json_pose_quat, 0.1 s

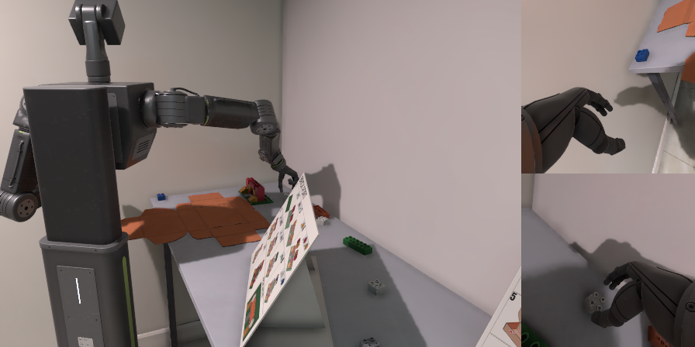R 582 -498 46, 0 1 -100, 57 -82 0, 47, tips 13 9 104, 20 69 105, 5 69 105, -8 34 55, -18 33 50. L 341 198 68, 0 0 -100, -100 0 0, 49, tips 13 -8 104, 20 -70 106, 5 -70 105, -8 -34 55, -18 -33 50. Base. Camera -1030 -656 570, 95 16 -27, 17 -99 0
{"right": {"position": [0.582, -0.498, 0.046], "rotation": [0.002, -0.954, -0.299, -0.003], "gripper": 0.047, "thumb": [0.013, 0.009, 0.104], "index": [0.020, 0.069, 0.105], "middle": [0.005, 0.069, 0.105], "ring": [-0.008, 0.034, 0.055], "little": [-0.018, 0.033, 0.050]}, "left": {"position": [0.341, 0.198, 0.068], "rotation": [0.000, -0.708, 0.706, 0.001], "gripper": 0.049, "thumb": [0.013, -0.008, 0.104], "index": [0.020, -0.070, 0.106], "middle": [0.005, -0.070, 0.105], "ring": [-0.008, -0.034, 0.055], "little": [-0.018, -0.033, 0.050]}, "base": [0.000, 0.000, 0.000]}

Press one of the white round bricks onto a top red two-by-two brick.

{"right": {"position": [0.582, -0.498, 0.026], "rotation": [0.002, -0.952, -0.306, -0.002], "gripper": 0.038, "thumb": [0.013, 0.014, 0.104], "index": [0.020, 0.064, 0.105], "middle": [0.005, 0.065, 0.105], "ring": [-0.009, 0.034, 0.056], "little": [-0.017, 0.033, 0.049]}, "left": {"thumb": [0.013, -0.009, 0.104], "middle": [0.006, -0.070, 0.105]}}
